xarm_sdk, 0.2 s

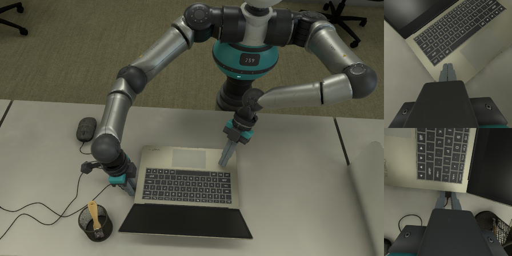R 489 -356 16, 0 16 -99, 100 1 0, 14. L 385 -77 27, 44 -31 -84, -57 -82 0, 0. Camera 880 -196 880, -59 1 -81, -3 100 4
right.set_servo_cartesian([489.3, -356.1, 16.3, 179.9, -9.4, 90.3])
right.set_gripper_position(152)
left.set_servo_cartesian([385.2, -76.8, 27.1, -179.9, -32.7, -34.8])
left.set_gripper_position(0)

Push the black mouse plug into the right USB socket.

right.set_servo_cartesian([491.1, -357.4, 15.3, 180.0, -8.9, 89.8])
right.set_gripper_position(429)
left.set_servo_cartesian([385.4, -76.9, 18.2, -180.1, -31.8, -34.7])
left.set_gripper_position(159)
